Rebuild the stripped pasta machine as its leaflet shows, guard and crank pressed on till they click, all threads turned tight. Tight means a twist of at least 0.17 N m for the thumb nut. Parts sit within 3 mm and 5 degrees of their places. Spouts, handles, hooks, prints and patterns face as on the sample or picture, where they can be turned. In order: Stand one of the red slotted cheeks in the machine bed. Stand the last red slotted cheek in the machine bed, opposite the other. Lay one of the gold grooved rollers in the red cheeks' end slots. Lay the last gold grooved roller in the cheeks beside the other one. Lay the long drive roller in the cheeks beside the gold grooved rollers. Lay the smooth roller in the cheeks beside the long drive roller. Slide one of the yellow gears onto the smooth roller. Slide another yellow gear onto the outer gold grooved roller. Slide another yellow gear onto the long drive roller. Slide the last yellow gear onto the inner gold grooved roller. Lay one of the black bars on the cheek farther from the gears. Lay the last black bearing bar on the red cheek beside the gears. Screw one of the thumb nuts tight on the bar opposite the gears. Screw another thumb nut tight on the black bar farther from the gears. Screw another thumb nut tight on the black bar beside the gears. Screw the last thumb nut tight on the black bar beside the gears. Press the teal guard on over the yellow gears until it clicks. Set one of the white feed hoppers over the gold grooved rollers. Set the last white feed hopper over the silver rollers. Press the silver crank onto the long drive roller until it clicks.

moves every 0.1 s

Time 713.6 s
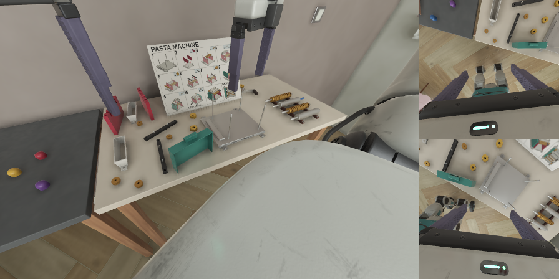C544 R528545360500600500567500574128e589490318 L451532289500600500567500574128e424479220 E452545

hold
R500497500 L500497500
R500490500e500491500 L500490500e500491500
R500482500e500482500 L500482500e500482500
R500477500e500477500 L500477500e500478500
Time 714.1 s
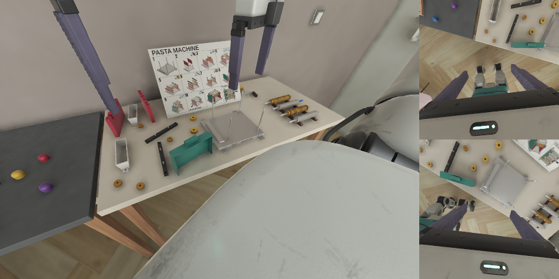C544 R528544360500600500567500574128e589490318 L451532289500600500567500574128e424479220 E452545

R500477500e499478500 L500477500e501478500
R500480500e500480500 L500480500e500479500
R500487500e501484501 L500487500e498483500
hold
hold
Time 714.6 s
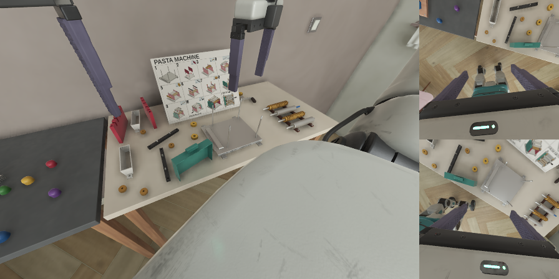C544 R528545360500600500567500574128e589490318 L451533289500600500567500574128e424479220 E452545

hold
hold
hold
R500500500
R501501500
R503502500500502501500
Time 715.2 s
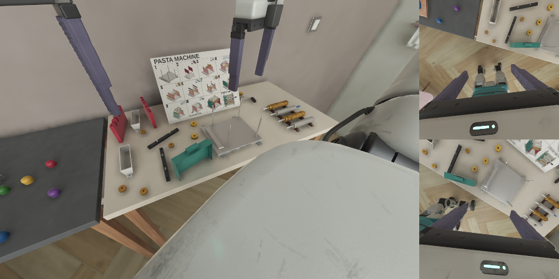C544 R528545360500600500567500574128e589490318 L451533289500600500567500574128e424479220 E452545

R505502500499504502500
R506504500498505502500
R507506500498506502500
R508507500498507503500
R509509499498508504500
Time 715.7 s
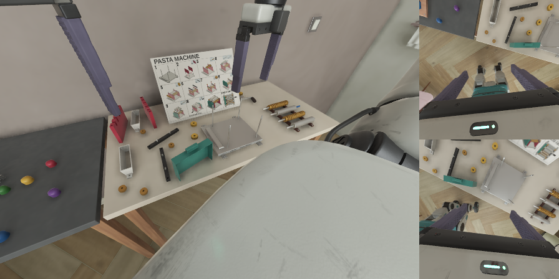C544 R531548360495600497574505567128e594495318 L451533289500600500567500574128e424479220 E452545

R509511498497508504500
R508513497496509504500e512518500
R506515496495509504500e512522502
R503517496494509504500e511523503
R500518495494509505500e510525504
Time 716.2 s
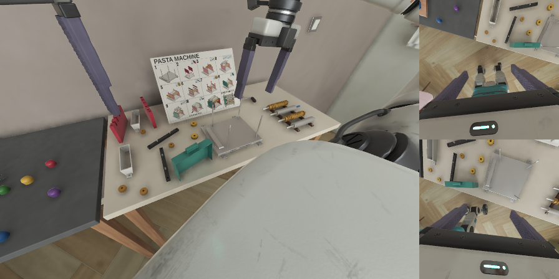C544 R535555358486599491583517553128e601505318 L451532289500600500567500574128e424479220 E452545

R496519493494508505500e508528506
R492519491493507504500e505528508
R488519490493506503500e502529510
R484518490493506503500e499528511
R481517488493504503500e495526513
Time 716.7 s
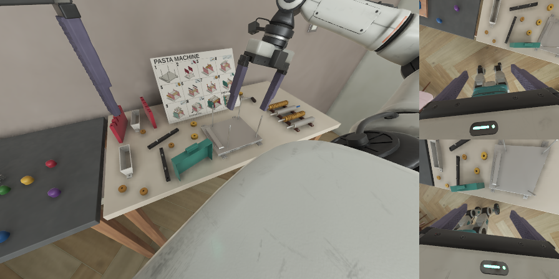C544 R530566353476595481588529538128e603521322 L451532289500600500567500574128e424479220 E452545

R478515487493503502500e492525515
R475513487494502501500e490523516
R474511486495501500500e486519518
R473508485497500499500e484514518
R473505485498499498500
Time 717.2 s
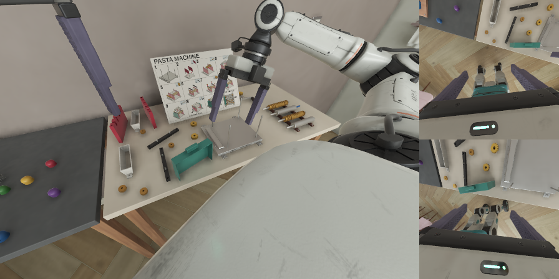C544 R516572346474593472589534532128e597532331 L451532289500600500567500574128e424479220 E452545

R475503485499499497500
R477502486500499497500e480502516 Le500500500
R478500487502499496500e479498514
R478498488504499495500e477493514
R482498490504500495500e479489512 Le499499500
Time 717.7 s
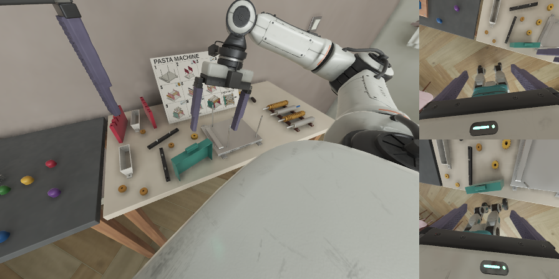C544 R504573338482595474590526534128e585533340 L451533289500600500567500574128e424479220 E452545

R486497492505500495500e482488509
R489496494506500495500e482486508
R492496495506501495500e484485506
R494496497507502495500e487484504
R495495499507502496500e487485503
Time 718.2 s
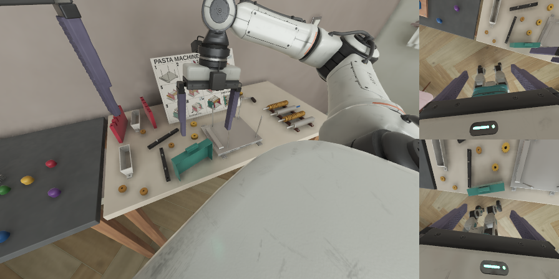C544 R498571335492599485593513535128e576525344 L451532289500600500567500574128e424479220 E452545

R496495500506502496500e490485502
R498496500506502496500e492486501
R499496501506502497500e494485499
R500496502505502497500e495488499
R500497502504501498500e496491499
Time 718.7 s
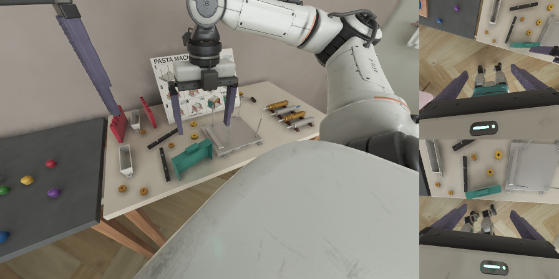C544 R497569336498600497595503532128e571517344 L451532289500600500567500574128e424479220 E452545

R500498501503501499500 L500500500
R500498500502501499500
R500499500
hold
hold
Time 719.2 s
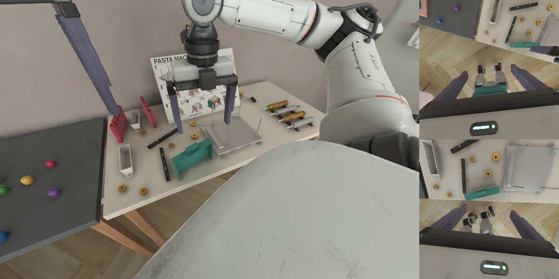C544 R497568336500600500595500531128e570515344 L451532289500600500567500574128e424479220 E452545

B500500499
B500500495
B500500489
B501500483
B501500477
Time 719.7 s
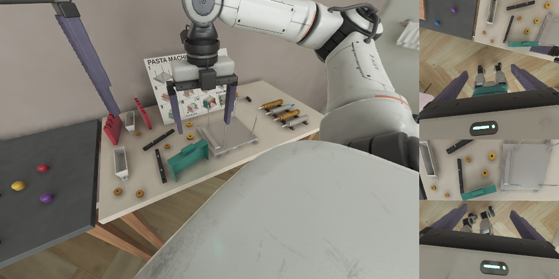C544 R497568336500600500595500531128e570515344 L451532289500600500567500574128e424479220 E452545

R501500501 B502500470
B502500464
R501500500 L501500501 B502500459
B502500453
B502500448
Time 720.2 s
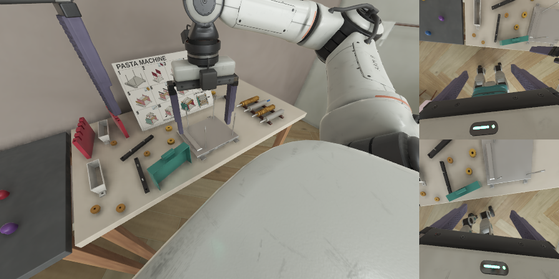C544 R497568336500600500595500531128e568515345 L451532289500600500567500574128e424479219 E452545

B502500443
B503500439
R501500500 B503500434
B503499430
B503499427
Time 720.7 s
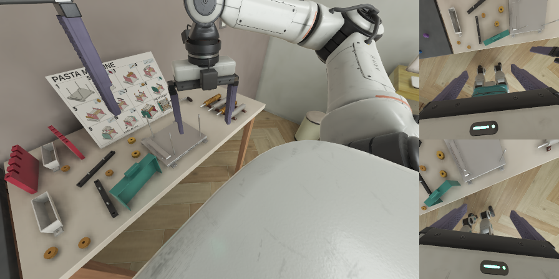C544 R497568336500600500595500531128e567516345 L451532289500600500567500574128e425479218 E452545

B503500424
B504500422
B504500420
B504500418
B503500416
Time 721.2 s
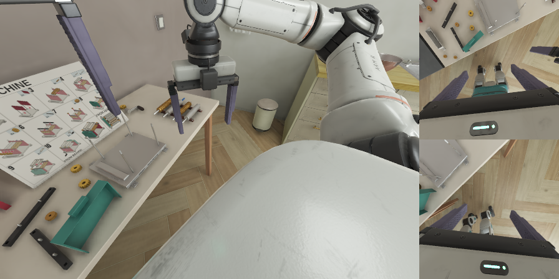C544 R497568336500600500595500531128e567516345 L451532289500600500567500574128e425479218 E452545

L501500500 B503500416
B504499416
B504499416
B504500417
B504500419
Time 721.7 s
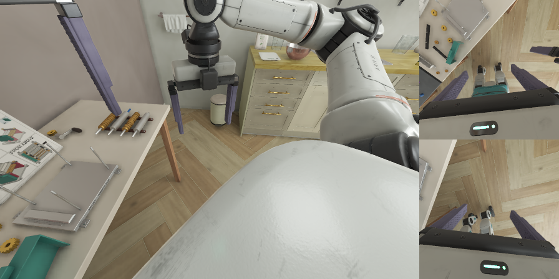C544 R497568336500600500595500531128e567516345 L451532289500600500567500574128e425479218 E452545

B504500420
B503500422
B503500425
B503499428
B503499432
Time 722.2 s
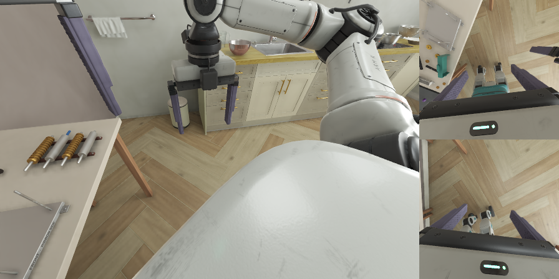C544 R497568336500600500595500531128e571516344 L451532289500600500567500574128e424480221 E452545

B503500436
B503500440
B502500445
B502500450
R500500500 B502500455
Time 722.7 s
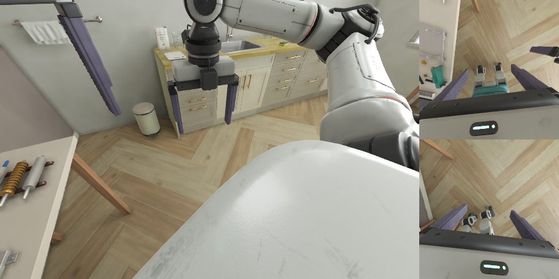C544 R497568336500600500595500531128e571516344 L451532289500600500567500574128e424480221 E452545

L499500499 B502500460
R499500500 B501500466
B501500472
B501500479
B501500485
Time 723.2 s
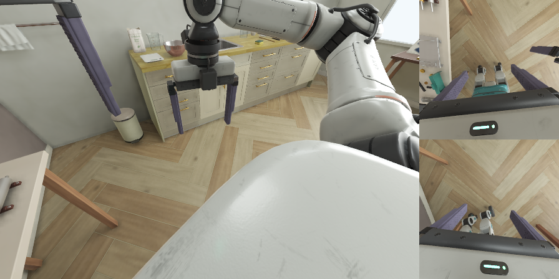C544 R497568336500600500595500531128e570515344 L451532289500600500567500574128e424479221 E452545

R499500500 L499500500 B501500491
B502500497
B509500500
B521500500
B535500499
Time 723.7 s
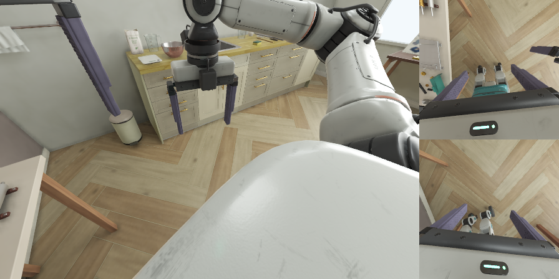C544 R497568336500600500595500531128e571515343 L451532289500600500567500574128e425480220 E452545

B547500499
B556500500
B560500500
B561500499
B559500499
